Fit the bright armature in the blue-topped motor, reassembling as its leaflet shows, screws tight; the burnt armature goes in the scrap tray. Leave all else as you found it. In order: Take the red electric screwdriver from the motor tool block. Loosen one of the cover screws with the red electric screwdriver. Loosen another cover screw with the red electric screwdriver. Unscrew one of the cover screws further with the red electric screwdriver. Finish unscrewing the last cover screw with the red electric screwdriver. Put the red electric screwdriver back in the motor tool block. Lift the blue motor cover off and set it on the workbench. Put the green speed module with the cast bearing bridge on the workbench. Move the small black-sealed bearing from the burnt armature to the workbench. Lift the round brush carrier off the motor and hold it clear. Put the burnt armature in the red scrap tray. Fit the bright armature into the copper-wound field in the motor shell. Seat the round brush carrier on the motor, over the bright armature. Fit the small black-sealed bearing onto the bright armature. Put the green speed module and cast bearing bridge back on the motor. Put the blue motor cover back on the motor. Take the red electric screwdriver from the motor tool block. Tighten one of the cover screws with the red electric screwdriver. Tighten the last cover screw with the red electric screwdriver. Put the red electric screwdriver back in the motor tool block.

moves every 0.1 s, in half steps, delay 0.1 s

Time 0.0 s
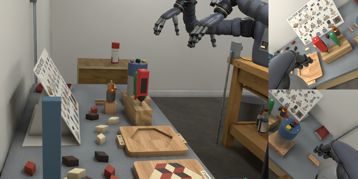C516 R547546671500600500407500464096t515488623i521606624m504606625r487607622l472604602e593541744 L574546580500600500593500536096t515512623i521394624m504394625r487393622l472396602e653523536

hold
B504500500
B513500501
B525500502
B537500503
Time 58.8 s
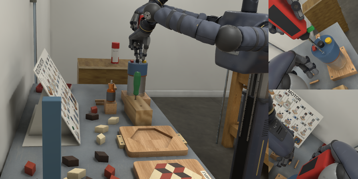C516 R511539616498600497402498478036t516521624i520571626m504571625r487569622l472587610e529518699 L512565593500600500540500409030t515475624i524431625m507431625r490460566l479461559e585532530

R502474500e506474500
R500484500
hold
Rt501539485r501494499
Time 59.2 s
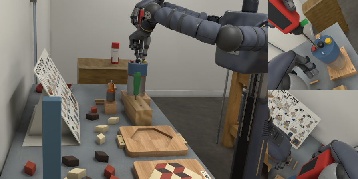C516 R511533616498600497402498479036t516521624i520571626m504571625r487569622l472587610e530514699 L512565593500600500540500409030t515475624i524431625m507431625r490460566l479461559e585532530

hold
L502498500500500502500
L506496502504502506500
L512492506510504508500
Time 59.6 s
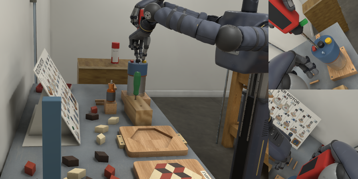C516 R511533616498600497402498478036t516521624i520571626m504571625r487569622l472587610e530514699 L512565593500600500540500409030t515475624i524431625m507431625r490460566l479461559e585532529

R502498500 L518488508516506514500
L522484510522508520500
L526484513524510523500e535534463
R502498500 L526484513525510525500e533534467
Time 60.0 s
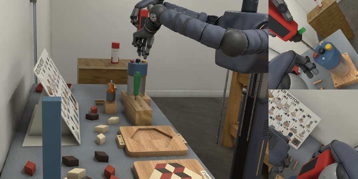C516 R511533616498600497402498478036t516521624i520571626m504571625r487569622l472587610e530514699 L515563595489599511536514408030t515475624i524431625m507431625r490460566l479461559e589537524

L526482515525510525500
L526484515526510523500
L526484515524512523500
L526486515523512525500
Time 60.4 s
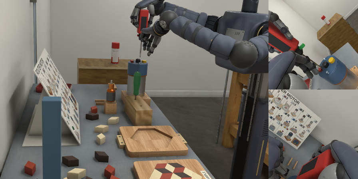C516 R511533616498600497402498478036t516521624i520571626m504571625r487569622l472587610e530514699 L519559598475593528525534410030t515475624i524431625m507431625r490460566l479461559e597545517

L526486515525510525500
L526486515526510523500
L524486513524510523500
L522486512522510520500
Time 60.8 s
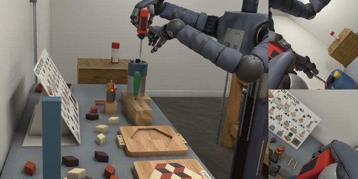C516 R511533616498600497402498478036t516521624i520571626m504571625r487569622l472587610e530514699 L525555603461578549508556418030t515475624i524431625m507431625r490460566l479461559e603557515

L520488516522510520500
L516488520522510520500e512550518
L503488530520508518500e497542526
L491490542516506516500e483534536
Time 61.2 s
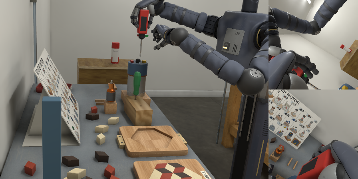C516 R511533616498600497402498478036t516521624i520571626m504571625r487569622l472587610e530514699 L528551607453562564492569428030t515475624i524431625m507431625r490460566l479461559e606568518

L481496542510504508500e475520535
L475498531
L474500515
L476500501
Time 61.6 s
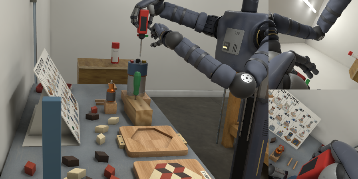C516 R511533616498600497402498478036t516521624i520571626m504571625r487569622l472587610e530514699 L525550615452553570485574434030t515475624i524431625m507431625r490460566l479461559e602573525

L478500496
L480498496
L486498496
hold
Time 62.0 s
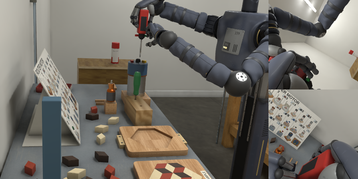C516 R511533616498600497402497478036t516521624i520572626m504571625r487569622l472587610e530514699 L519550615452553570485574434030t515475624i524431625m507430625r490460566l479461559e598572528

hold
R504498500502500498500t500539485m501485494r501493498 L500500500
hold
Lm499501500
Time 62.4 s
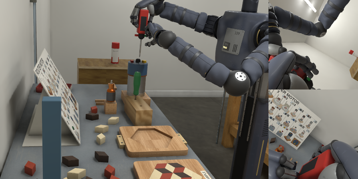C516 R511533616498600497402498479036t516521624i520572626m504571625r487569622l472587610e530514699 L519549615452553570485574434030t515475624i524431625m507430625r490460566l479461559e598572528

hold
hold
L514500498
L530500493m499502500
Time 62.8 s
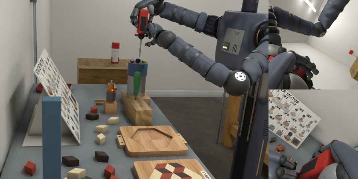C516 R511533616498600497402498479036t515521624i520571626m504571625r487569622l472587610e530514699 L519550615452553570485573434030t515475624i524431625m507430625r490460566l479461559e598572528

L543500473m499502500
L545500451498498498500m500500501e547498455
L542504427490496492500m501499500e553478441
R502496496 L536510407482494484500e555462437
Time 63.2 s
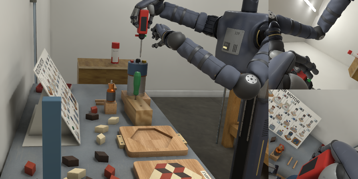C516 R511533617499600497402498478036t515521624i520571626m504571625r487569622l472587610e530514699 L528550607451555568487572432030t515475624i524431625m506431626r490460566l479461559e605573522

R502498480500498500500 L532512399478492478500e555454439
R503502458 L530514399477490475500e553450445
R506506430500496500500 L528514399475490475500e549448453
R506510408 L528514397475490475500e547450461
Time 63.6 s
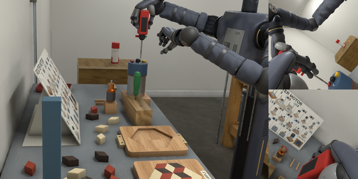C516 R512534610499600497403499477036t515521624i520571626m504571625r487569622l472587610e529514695 L535554585457572554503561421030t515475624i524431625m507430625r490460566l479461559e618564508

R506512396500496500500 L526516395477490475500e543456469
R508514394498494500500 L526516397477490475500e537458475
R508522396498494502500 L526516399475490475500e532460479
R508536402498496502500 L526516401475490475500e528460483
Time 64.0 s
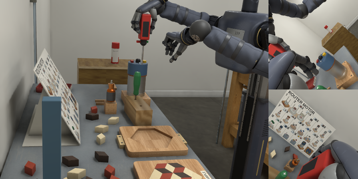C516 R513537587500600497404499473036t515521624i520571626m504571625r487569622l472587610e528513675 L541558561469588537520544412030t515475624i524431625m507430625r490460566l479461559e627554501

R508554414498496500500 L526516401475490475500e524466487
R506572426498496500500 L526514401475490475500
R503582440 L526516403477490475500
R503584452500498502500 L522516406476490477500
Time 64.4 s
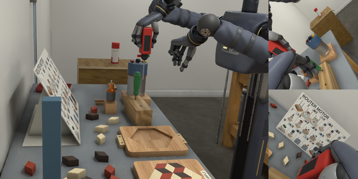C516 R515551569500600497404499471036t515521624i520571626m504571625r487569622l472587610e530518659 L547562538484597517533522408030t515475624i524431625m507430625r490460566l479461559e633546498

R503576466500498502500 L520514420478492480500
R502564480498498500500e500532488 L517510434482494484500
R502548492e498522498 L513506452486496488500
R502532500e498516502 L509506470490498492500
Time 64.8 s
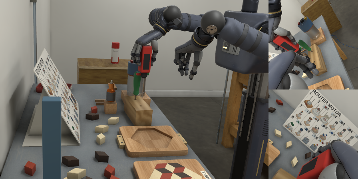C516 R515567562500600497405499469036t515521624i520571626m504571625r487569622l472587610e531526652 L552565520497600503540504408030t515475624i524431625m507430625r490460566l479461559e634543497

R502514502t502539486e500506498 L504502486494498496500
R500502502
hold
hold
